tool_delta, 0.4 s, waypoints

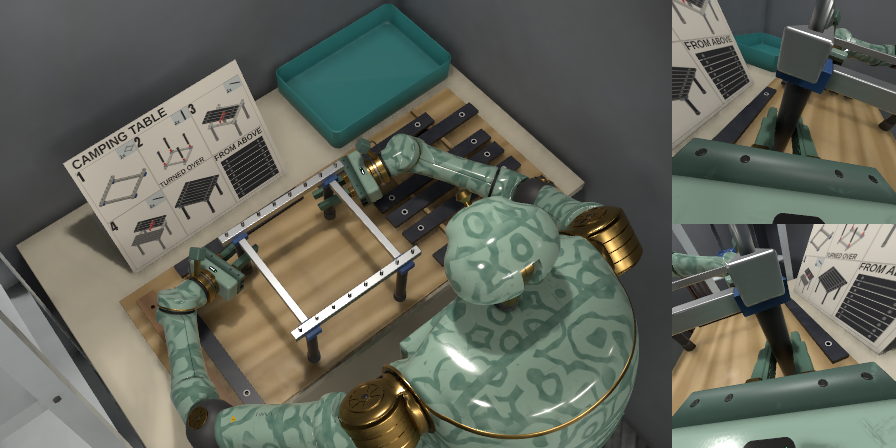R -75 1456 909, -89 25 -38, -40 -1 92, 21. L -229 1457 795, 58 26 77, 80 1 -60, 21. Base. Camera 1557, -3 86 50, 100 3 0

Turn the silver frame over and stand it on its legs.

R497500499501499503480 L498500499499499498479 B500500500
